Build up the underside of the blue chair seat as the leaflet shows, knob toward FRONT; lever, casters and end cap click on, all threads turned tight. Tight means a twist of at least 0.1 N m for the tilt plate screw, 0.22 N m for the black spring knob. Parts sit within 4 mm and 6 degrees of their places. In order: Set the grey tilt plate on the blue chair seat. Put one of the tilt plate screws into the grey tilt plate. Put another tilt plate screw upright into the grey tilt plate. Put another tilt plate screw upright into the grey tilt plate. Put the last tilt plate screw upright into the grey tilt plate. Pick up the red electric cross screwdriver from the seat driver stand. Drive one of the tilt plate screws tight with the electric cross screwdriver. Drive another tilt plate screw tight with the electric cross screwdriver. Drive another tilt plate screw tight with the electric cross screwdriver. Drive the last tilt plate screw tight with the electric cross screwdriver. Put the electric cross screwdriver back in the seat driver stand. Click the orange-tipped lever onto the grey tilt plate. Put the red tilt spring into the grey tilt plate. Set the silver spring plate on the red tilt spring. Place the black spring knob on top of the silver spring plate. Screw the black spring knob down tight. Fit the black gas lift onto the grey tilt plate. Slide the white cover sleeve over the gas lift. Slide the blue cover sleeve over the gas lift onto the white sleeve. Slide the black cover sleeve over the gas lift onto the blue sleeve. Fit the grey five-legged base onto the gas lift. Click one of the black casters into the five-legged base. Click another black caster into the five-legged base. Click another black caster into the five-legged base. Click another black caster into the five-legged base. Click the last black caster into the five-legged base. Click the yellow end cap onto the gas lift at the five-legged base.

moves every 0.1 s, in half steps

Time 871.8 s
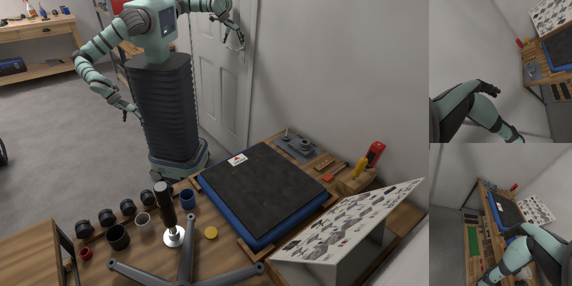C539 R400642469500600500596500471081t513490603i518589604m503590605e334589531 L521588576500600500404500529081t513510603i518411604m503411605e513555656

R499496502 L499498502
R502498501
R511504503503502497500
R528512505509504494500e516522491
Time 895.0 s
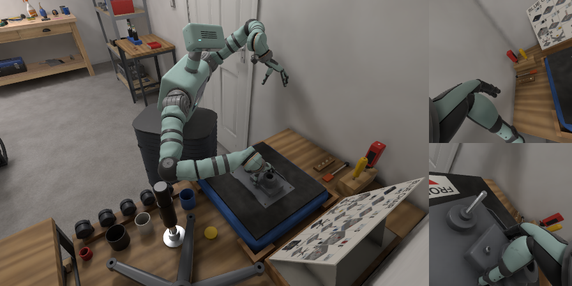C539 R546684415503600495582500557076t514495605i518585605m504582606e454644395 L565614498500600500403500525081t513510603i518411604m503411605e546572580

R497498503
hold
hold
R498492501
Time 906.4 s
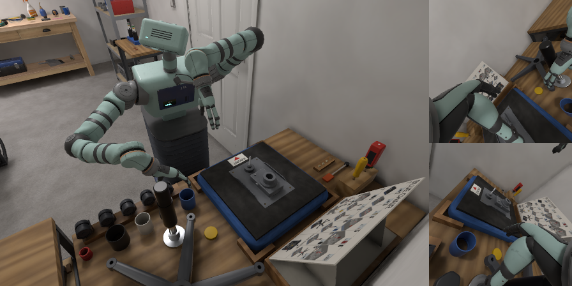C539 R454659387500600500600500508081t508484601i520601599m503604602e367629413 L489609419500600500455500589081t513510603i518411604m503411605e535562491

hold
hold
hold
hold
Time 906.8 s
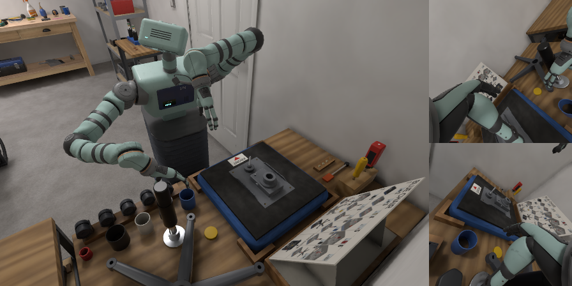C539 R454659387500600500600500507081t508484601i520601599m503604602e366629414 L489609418500600500455500589081t513510603i518411604m503411605e534562490

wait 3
Li501500500m501500500
Li502500500
Lm502500500
hold
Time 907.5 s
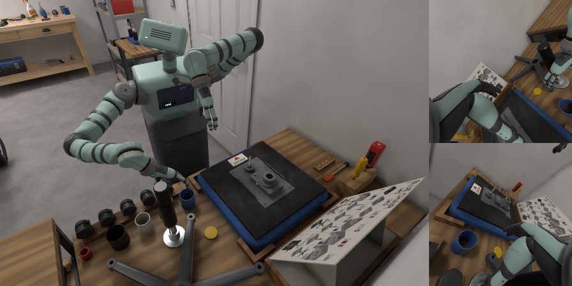C539 R454659387500600500600500507081t508484601i520601599m503604602e366629414 L488609418500600500455500589081t513510603i520411604m505411605e534562490

hold
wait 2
R499494502 L523512508t500497501i500506501m500503500
R497494503 L547526514500498500500t500492501i500512501m500509500
R499494504 L569538519500496500500t500489501i500514501m500512500
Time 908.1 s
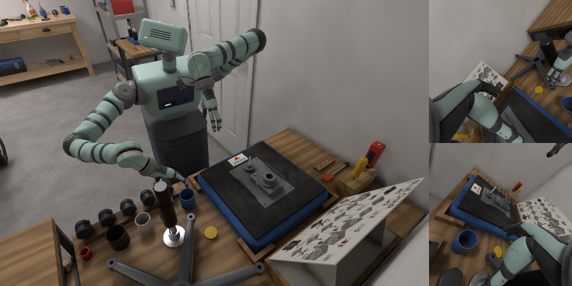C539 R453659386500600500600500507081t508484601i520601599m503604602e366629414 L492611419500600500455500589081t513509604i520415605m506412605e538564492

L582546521500496500500t500488500i500511500m500512500
L587550522500496500500t500489500i500511500m500512500
L587552522500496500500t500489500i500511500m500512500
L584550521500496500500t500488500i500511500m500512500
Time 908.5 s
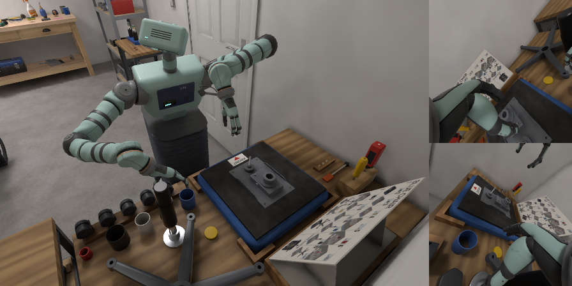C539 R453658387500600500600500507081t508484601i520601599m503604602e366629414 L512624424500600499452500588049t513493605i520433606m505430605e552572500

L584550521500496500500t500489500i500512500m500512500
L585550523502496499500t500490500i500506500m500511500
L585550523502496499500t500491500i500505500m500505500
L584550521500496500500t500496500m500504500
